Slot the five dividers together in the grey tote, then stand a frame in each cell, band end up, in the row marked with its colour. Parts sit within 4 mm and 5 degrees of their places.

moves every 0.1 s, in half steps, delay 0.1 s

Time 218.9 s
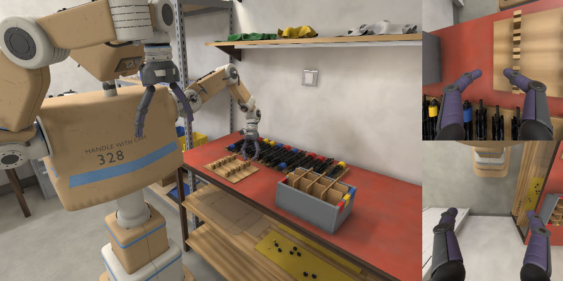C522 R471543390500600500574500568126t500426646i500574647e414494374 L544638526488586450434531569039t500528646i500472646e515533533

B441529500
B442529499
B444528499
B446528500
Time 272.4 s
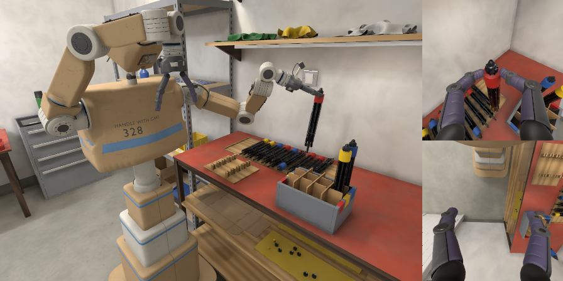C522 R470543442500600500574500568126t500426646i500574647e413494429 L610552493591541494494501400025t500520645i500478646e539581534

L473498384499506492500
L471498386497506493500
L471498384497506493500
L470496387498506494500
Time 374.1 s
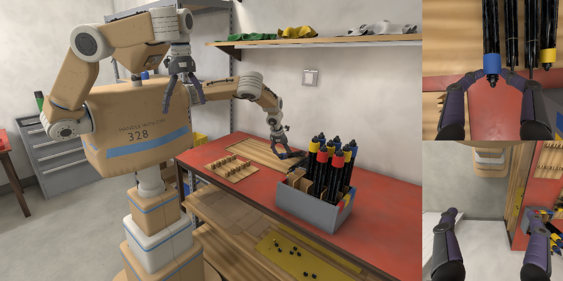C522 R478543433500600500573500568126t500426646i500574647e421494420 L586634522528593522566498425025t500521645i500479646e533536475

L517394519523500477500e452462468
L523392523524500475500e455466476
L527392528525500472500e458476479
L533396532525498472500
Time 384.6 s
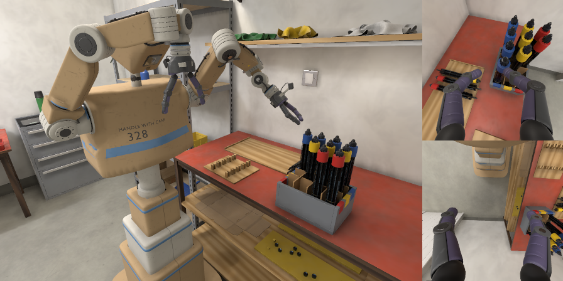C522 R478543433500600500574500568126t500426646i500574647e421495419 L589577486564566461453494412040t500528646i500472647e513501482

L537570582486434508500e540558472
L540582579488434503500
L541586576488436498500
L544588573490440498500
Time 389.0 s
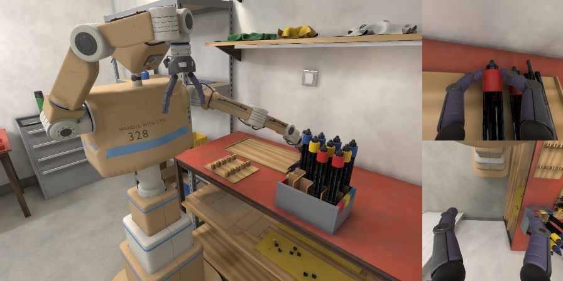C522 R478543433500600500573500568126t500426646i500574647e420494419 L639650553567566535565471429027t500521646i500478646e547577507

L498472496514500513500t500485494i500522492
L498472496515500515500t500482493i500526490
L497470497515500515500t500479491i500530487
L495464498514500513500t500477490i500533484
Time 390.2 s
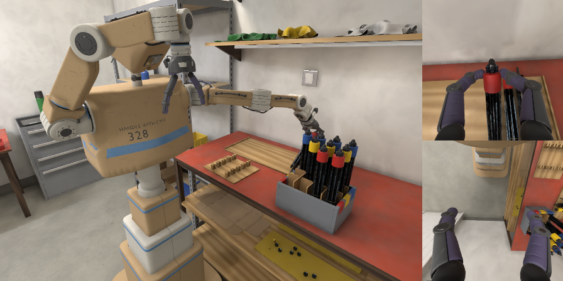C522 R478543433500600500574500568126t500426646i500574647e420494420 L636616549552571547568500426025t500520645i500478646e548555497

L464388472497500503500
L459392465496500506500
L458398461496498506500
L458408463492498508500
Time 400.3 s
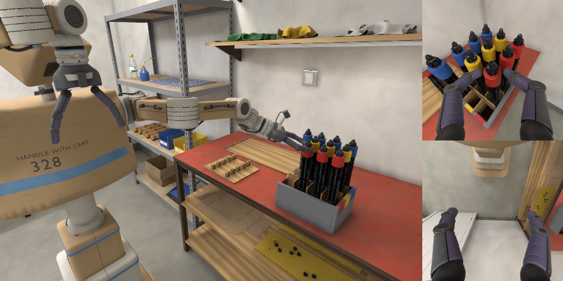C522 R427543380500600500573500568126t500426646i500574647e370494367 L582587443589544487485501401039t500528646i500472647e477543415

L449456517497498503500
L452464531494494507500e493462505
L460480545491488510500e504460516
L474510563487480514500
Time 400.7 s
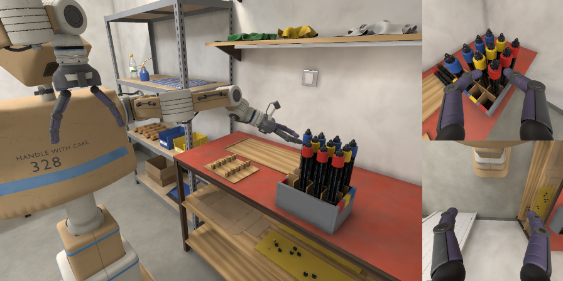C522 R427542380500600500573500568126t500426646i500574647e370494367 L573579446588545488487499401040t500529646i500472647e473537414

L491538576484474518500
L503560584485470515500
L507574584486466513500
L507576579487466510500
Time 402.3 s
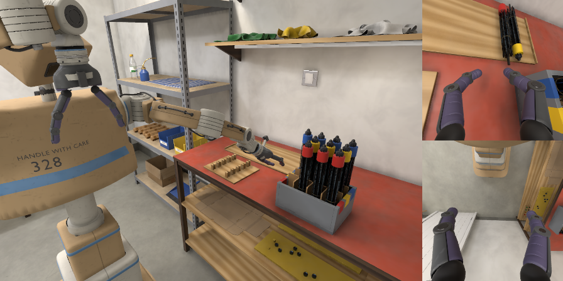C522 R427542380500600500573500568126t500426646i500574647e370494367 L575638503569566530564465431040t500529646i500472647e496562442

hold
hold
hold
hold
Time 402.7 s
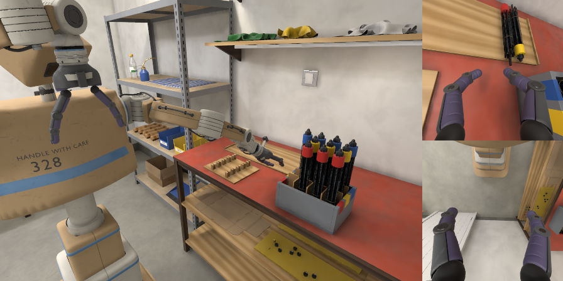C522 R427542380500600500573500568126t500426646i500574647e370494367 L574638503569566531564465432040t500529646i500472647e496562442

L497498499
hold
L497496499
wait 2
B500501500
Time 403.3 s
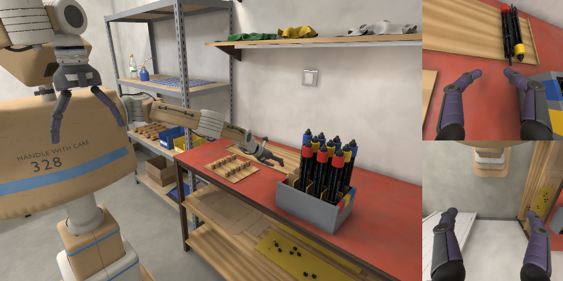C522 R427542380500600500573500568126t500426646i500574647e370494367 L574638503569566531564465432040t500529646i500472647e496563442

B502508500
B504518500
B506531500
B508542501
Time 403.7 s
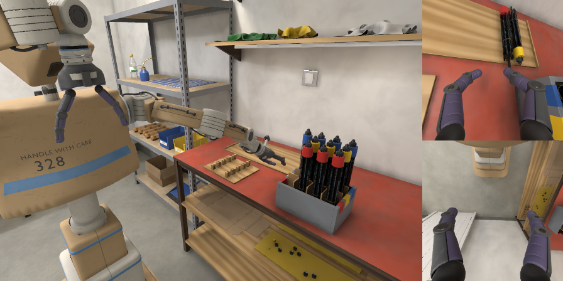C522 R431542382500600500573500568126t500426646i500574647e373495368 L578638505569565531564465432040t500529646i500472647e499563444

B511552501
B512558501
B513564501
B514568501
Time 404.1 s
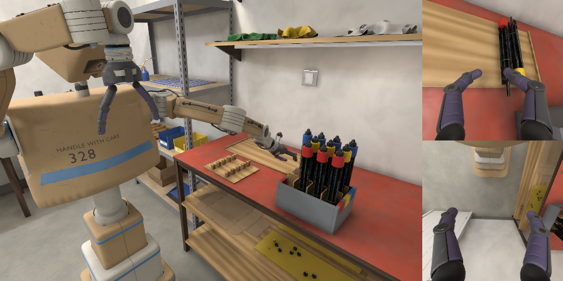C522 R450543394500600500573500568126t500426646i500574647e390495379 L597638517569566531564465432040t500529646i500472647e516563455

B514568501
B513566501
B512563501
B511555501
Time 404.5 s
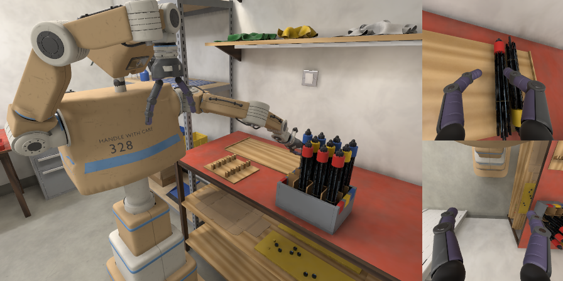C522 R475543409500600500573500568126t500426646i500574647e414495394 L621639532569566531565465432040t500529646i500472647e540563470

B510548500
B508537500
B505526500
B503513501
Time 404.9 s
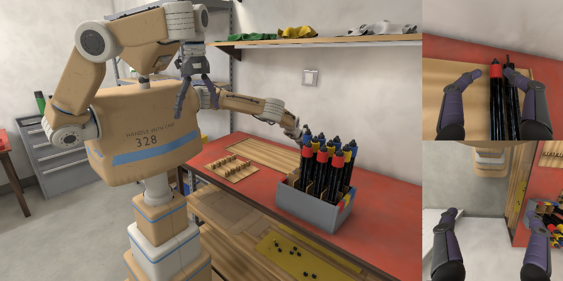C522 R490542419499600500573500568126t500426646i500574647e431494404 L637639542569566531565465432040t500529646i500472647e557562480

hold
hold
hold
hold
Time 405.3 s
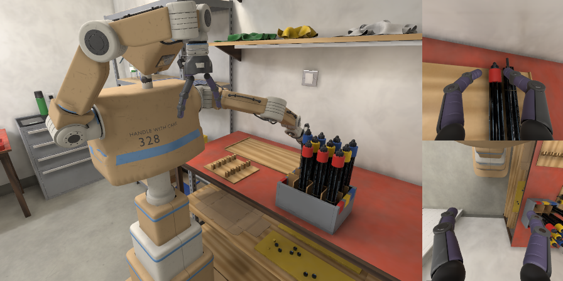C522 R491542419500600500573500568126t500426646i500574647e434494406 L638638543569565531565465432040t500529646i500472647e559562482

R500500504 L511516500
L520530496498502501500
L524536494
L521534498
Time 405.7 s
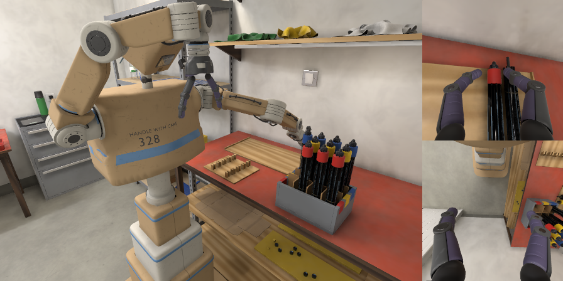C522 R492542420500600500573500569126t500426646i500574647e434494406 L641643543568566530564465432040t500529646i500472647e560565484

L519530499
L516528502
R496498500 L513526501
L511522500
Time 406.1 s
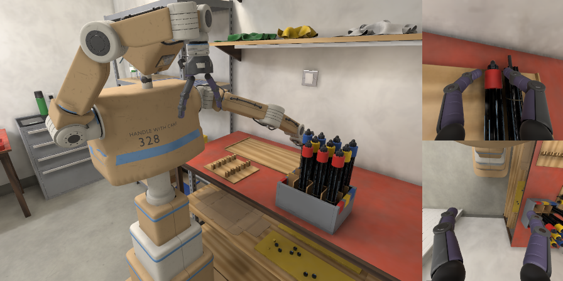C522 R492542420500600500573500569126t500426646i500574647e434494406 L645650542568566530564465432040t500529646i500472647e560571490

L506510500
hold
hold
Li500498500
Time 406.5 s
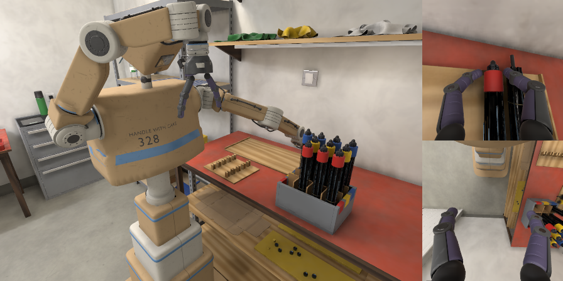C522 R491542419500600500573500568126t500426646i500574647e434494406 L647652543569566531564465432038t500528646i500473646e560575493

Lt500494500i500504501
L497500499
L497502499t500494500i500504501
Lt500499499i500505500
L497502497t500498499i500501500e496514502
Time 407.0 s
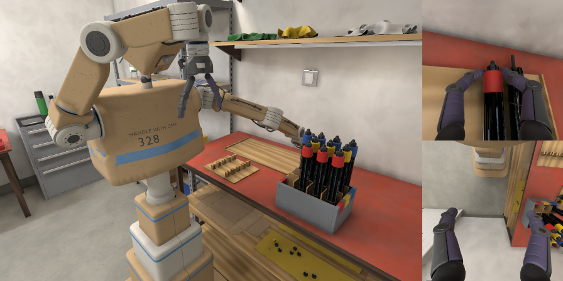C522 R492542420500600500573500569126t500426646i500574647e435495406 L647652543569566531564465432030t500524647i500477647e560575493

Lt500487496i500516495e496514500
L498498496t500476491i500529487
Lt500470486i500538479
L497496497t500472487
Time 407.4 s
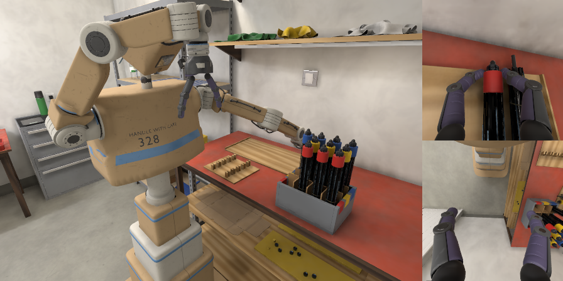C522 R492542420500600500573500569126t500426646i500574647e435495406 L647653543569566531564465432026t500522646i500479646e560576493

L495492498502502504500i500539479
L497486497505502507500
L497480497510500509500t500475489i500535482
L498474496513500510500t500481493i500527489
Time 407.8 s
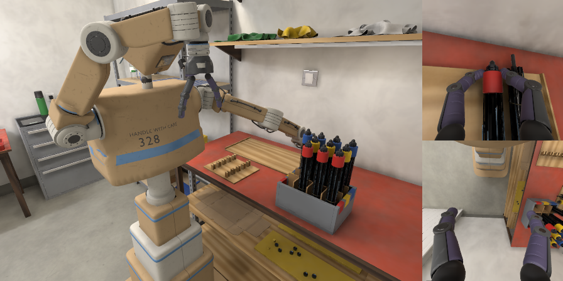C522 R492542420500600500573500569126t500426646i500574647e434495406 L647652542567567531565467431025t500521645i500479646e560575492

L498472496514500513500t500488496i500519494
L498472496515500515500t500486495i500521492
L497472497515500515500t500483494i500525490
L497472497515500515500t500480492i500529487
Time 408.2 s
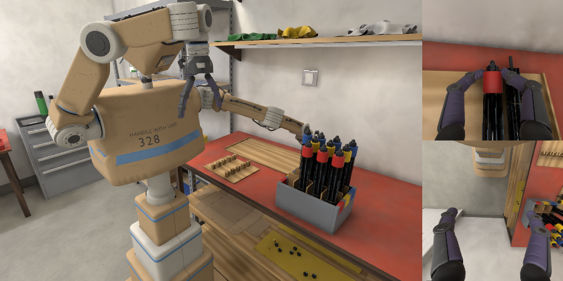C522 R492542419500600500573500569126t500426646i500574647e434495406 L647648542561569538567480428026t500522646i500478646e560573491

L497466497515500515500t500477491i500533485
L497456497514500513500t500475489i500536482
L496438495511500511500t500473487i500539479
L491420495508500508500
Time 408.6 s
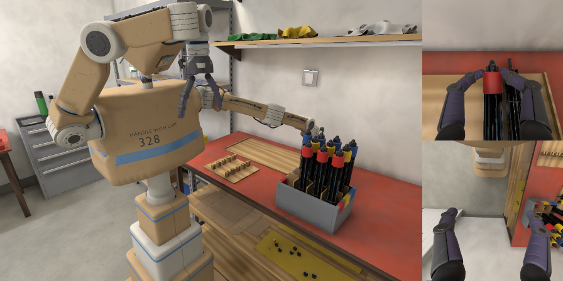C522 R492542420500600500573500569126t500426646i500574647e434495406 L647642541554571545568494427026t500521646i500478646e561569489

L489402494504500505500
L485390491
L484384487501500502500
L480384484
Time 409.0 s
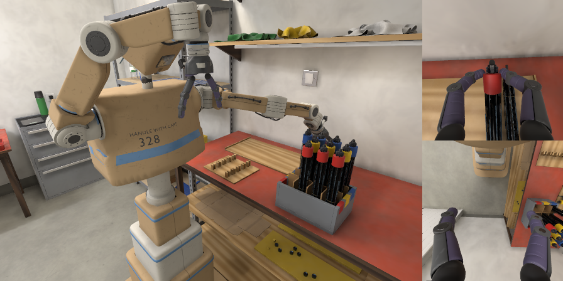C522 R492542419500600500573500569126t500426646i500574647e434495406 L646624540552571548568500427025t500521645i500479646e560558483

L474382480
L469384474498500501500e479424472
L463388468497500503500e474418474
L460396467494500507500
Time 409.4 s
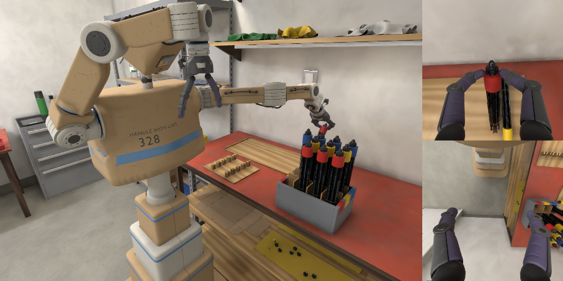C522 R492542420500600500573500569126t500426646i500574647e434494406 L642601536552571547568500426025t500520645i500478646e557543475

L460412467491500510500
L463426470489502511500
L472448475489502511500
L480470484493502509500
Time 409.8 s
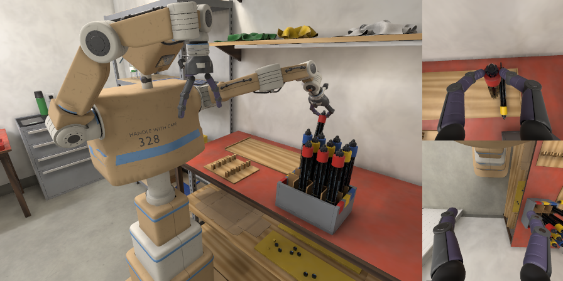C522 R492542420500600500573500569126t500426646i500574647e434494406 L634584529548576543567500426025t500520645i500478646e551528473

L488484492496500506500
hold
hold
hold
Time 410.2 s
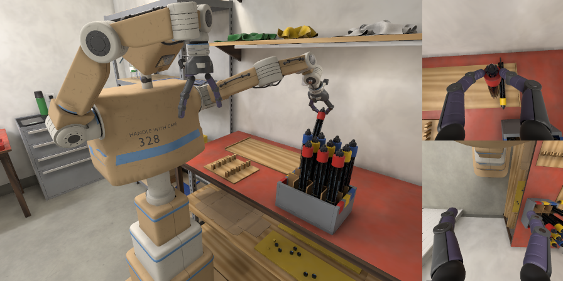C522 R492542420500600500573500569126t500426646i500574647e434494406 L632580527545580540567500426025t500520645i500478646e550524474

hold
B499494500
B497483500
B494469500
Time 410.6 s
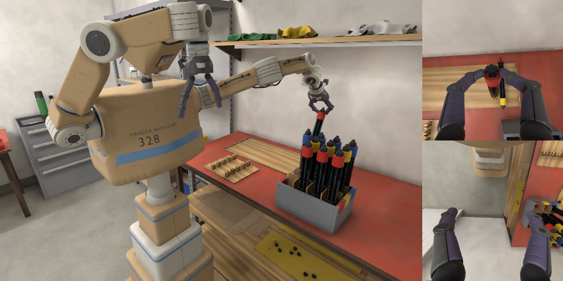C522 R492542419500600500573500569126t500426646i500574647e434494405 L632581527545580540567500426025t500520645i500478646e549524474

B492457500
L490490496 B490447500
B489441500
B488435500
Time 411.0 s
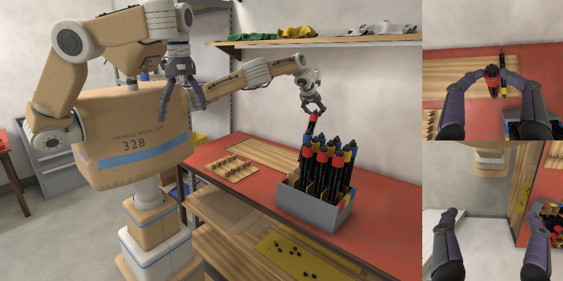C522 R477542410500600500573500568126t500426646i500574647e419494397 L617580518545580541567500426025t500520645i500478646e535524464

B487432500
B487433500
B489439499
B490445499
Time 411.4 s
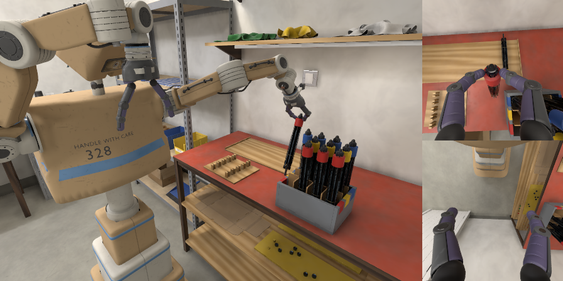C522 R454542395500600500573500569126t500426646i500574647e397494382 L594580503545580541567500426025t500520645i500478646e512524450

B491454500
B493466500
B496478500
hold
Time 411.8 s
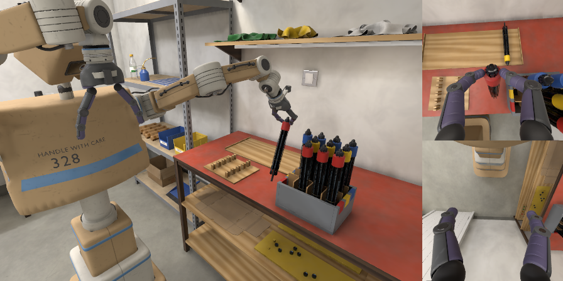C522 R437542385500600500573500568126t500426646i500574647e381495371 L578580492545580541567500426025t500520645i500478646e496524440

hold
hold
hold
hold
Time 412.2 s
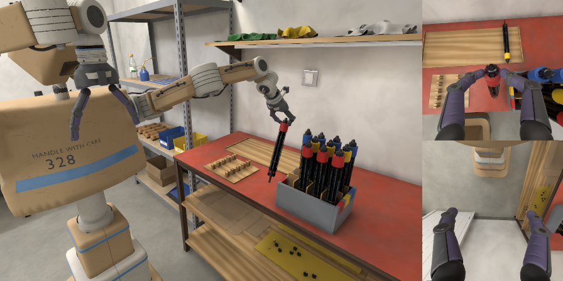C522 R436543384500600500573500568126t500426646i500574647e379495370 L577581492545580540567500426025t500520645i500478646e494524439

hold
hold
hold
L496496502
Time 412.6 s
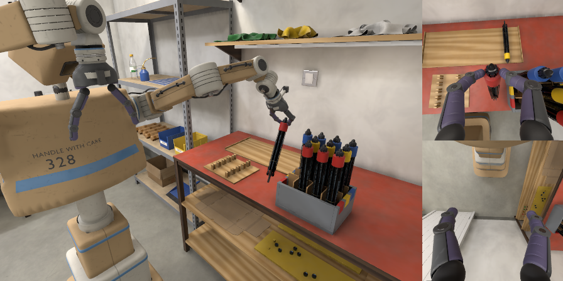C522 R436542384500600500573500568126t500426646i500574647e378494370 L576580491545580540567500425025t500520645i500478646e494524438

L495492498500502500500
L493486494502506499500
L490478491501510497500t500474489i500540478
L486472487503516497500
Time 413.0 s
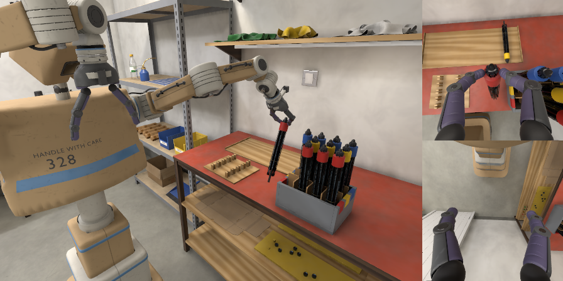C522 R436542384500600500573500568126t500426646i500574647e379494370 L576579491546579540566500424025t500520645i500478646e494524438

L483462481502522495500
L482454477504528494500
L479448472505532491500
L480448467505536491500
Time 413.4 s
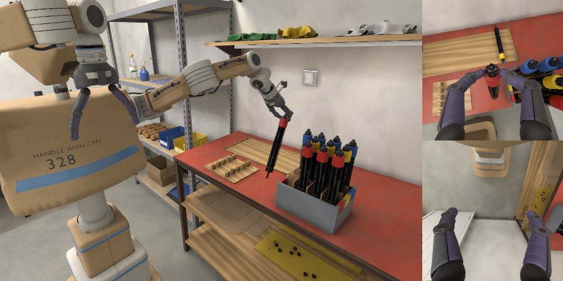C522 R436542384500600500573500568126t500426646i500574647e379494370 L574573487554577534554500416025t500521646i500479646e489521434

L482448467504536490500
R496498500 L483450466505534487500
L486456462505534485500
L489460459505534485500
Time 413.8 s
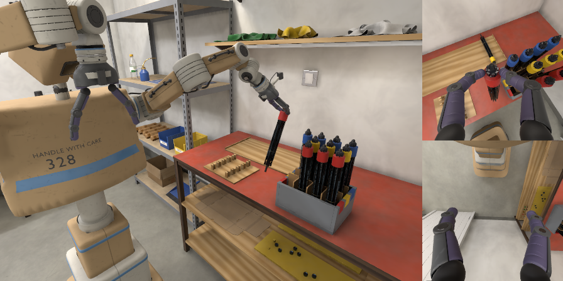C522 R436542384500600500573500568126t500426646i500574647e379494370 L571563480567571522531500405025t500521646i500479646e483517429

L493466457504532483500
L496468454502532480500
L499474451500530478500
L502480447500530478500
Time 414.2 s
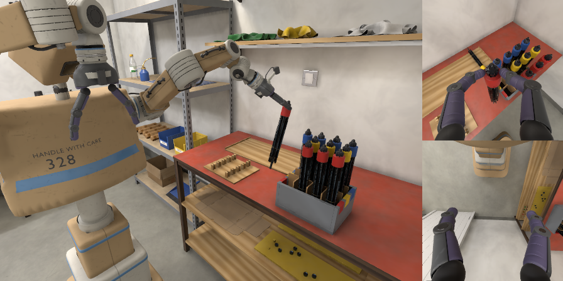C522 R436542384500600500573500568126t500426646i500574647e379495370 L571556471579561507509501400025t500521646i500479646e479515427

L503484446499528477500
L503486451498524479500e496500495
L503488460497520482500e497498499
L501490467497516484500
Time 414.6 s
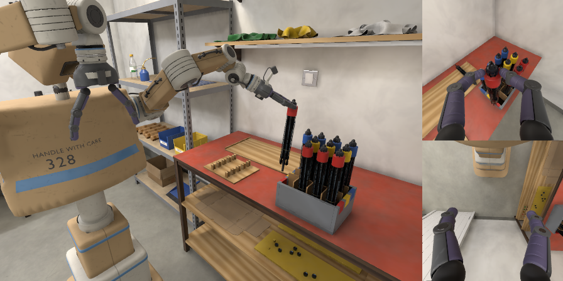C522 R436542384500600500573500568126t500426646i500574647e379494370 L572553460587548490489500401025t500521646i500479646e477515425

L500492478499512487500
L498494486500508494500
L498494494
L497494499499502498500
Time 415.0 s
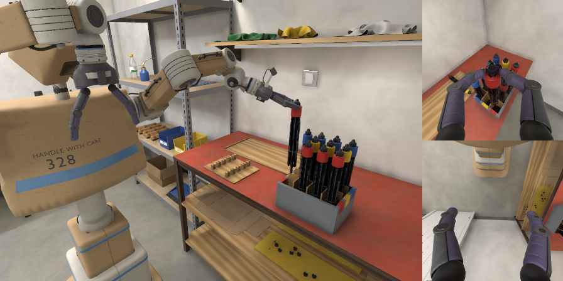C522 R436542384500600500573500568126t500426646i500574647e379495370 L573552454590541482480500402025t500521646i500479646e477515425

hold
hold
hold
hold
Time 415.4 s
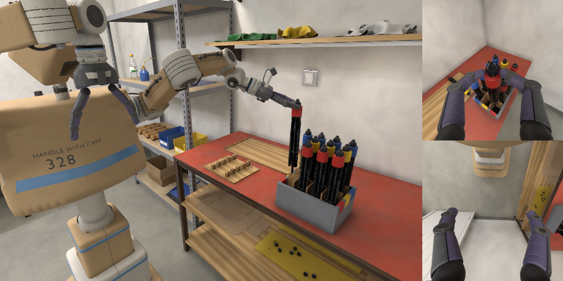C522 R436542384500600500573500568126t500426646i500574647e379495370 L573552454590540481479500402025t500521646i500479646e477514426

L494496500
hold
L494494500
hold
hold
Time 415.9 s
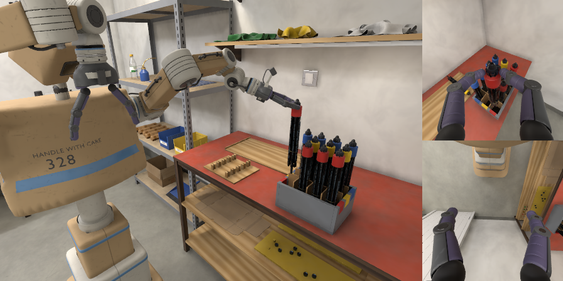C522 R436542384500600500573500568126t500426646i500574647e379495370 L573552454590540481479500402025t500521646i500479646e477514426

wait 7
L497504497501500502500
L498516494
L499536492502500504500
L499554492
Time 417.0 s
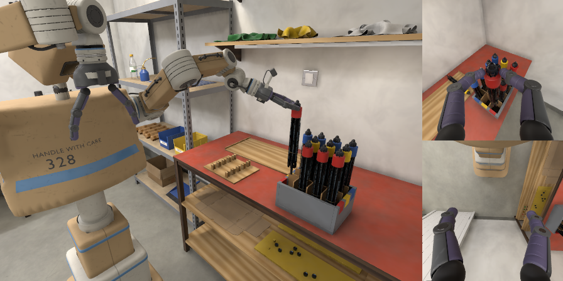C522 R436542384500600500573500568126t500426646i500574647e379495370 L573554454589541481479500402025t500521646i500479646e477515425

L498572494501500502500
L497582497
L496586502e521556487
L494584502e517556489
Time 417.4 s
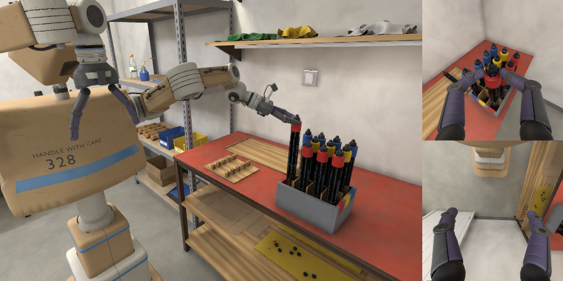C522 R436542384500600500573500568126t500426646i500574647e379495370 L573568452589543482479501402025t500521646i500479646e480524422

L494566502e513550490
L494552500e507540491
L496532500e504526494
L496522500e502522495
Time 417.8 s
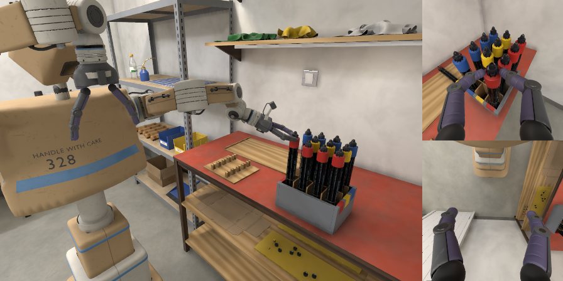C522 R436542384500600500573500568126t500426646i500574647e379494370 L573583452589543482479501402025t500521646i500479646e483533420

L496510502
L496504500
hold
hold
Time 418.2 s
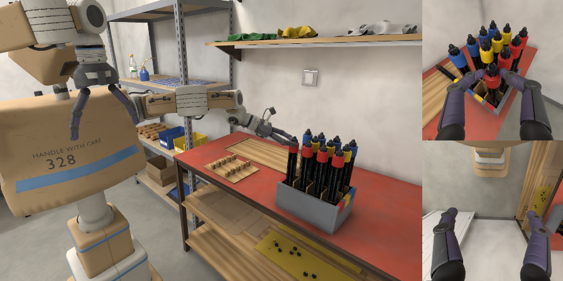C522 R436542384500600500573500568126t500426646i500574647e379494370 L573587452589542481479500402025t500521646i500479646e483536420

L496498502
hold
Lt500480492i500531485
L496500502t500493498i500512497
Lt500501500i500499500
Lt500503500i500497500
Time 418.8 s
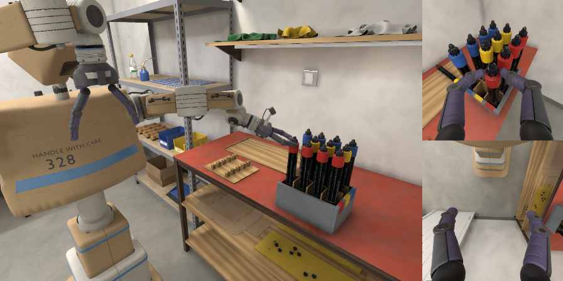C522 R436542384500600500573500568126t500426646i500574647e379495370 L573587452589542482479501402026t500522646i500478646e483537420

L496498502t500504500i500495500
Lt500506500i500495500
L496492502
Li500498500
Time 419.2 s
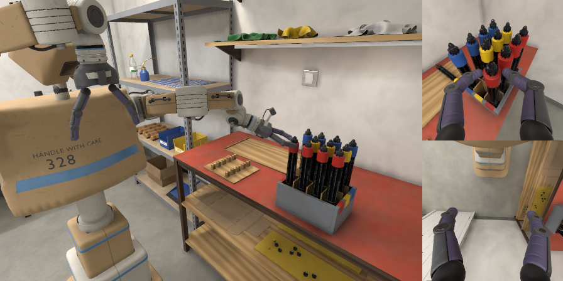C522 R436542384500600500573500568126t500426646i500574647e379495370 L573587452589543482479500402037t500527646i500473646e483537420

hold
hold
hold
L484482503
L468470507
